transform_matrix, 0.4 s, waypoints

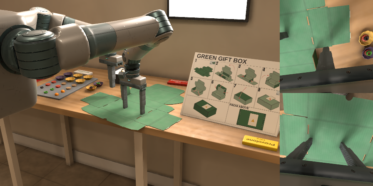R 648 -38 15, 0 0 -100, 1 100 0, 99. L 720 174 68, 1 0 -100, 0 100 0, 0. Base. Camera -347 -951 633, 70 61 -37, 65 -76 -3
right matrix: -1.000 0.010 -0.002 0.648 0.010 1.000 0.000 -0.038 0.002 0.000 -1.000 0.015; gripper: 0.099
left matrix: -1.000 0.003 0.006 0.720 0.003 1.000 0.001 0.174 -0.006 0.001 -1.000 0.068; gripper: 0.000
base: 0.000 0.000 0.000

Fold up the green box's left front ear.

right matrix: -1.000 0.007 -0.006 0.647 0.007 1.000 -0.003 -0.038 0.006 -0.003 -1.000 0.006; gripper: 0.100
left matrix: -1.000 0.003 -0.001 0.608 0.003 1.000 -0.001 0.200 0.001 -0.001 -1.000 0.054
